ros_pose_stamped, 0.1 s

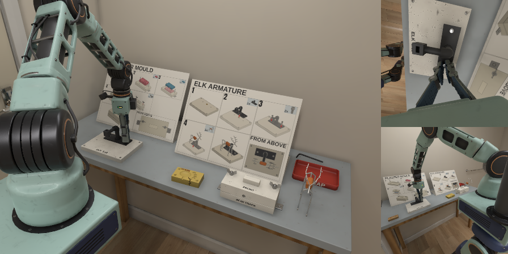R 528 273 47, -1 0 -100, 87 49 -1, 8. Camera -207 -438 636, 77 43 -48, 50 -87 2
pose: {position: {x: 0.5276, y: 0.2731, z: 0.0466}, orientation: {x: -0.504, y: -0.864, z: 0.001, w: 0.004}}
gripper: {position: 0.0076}

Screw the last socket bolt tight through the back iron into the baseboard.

pose: {position: {x: 0.5296, y: 0.2729, z: 0.0476}, orientation: {x: -0.695, y: -0.719, z: 0.004, w: 0.002}}
gripper: {position: 0.0000}
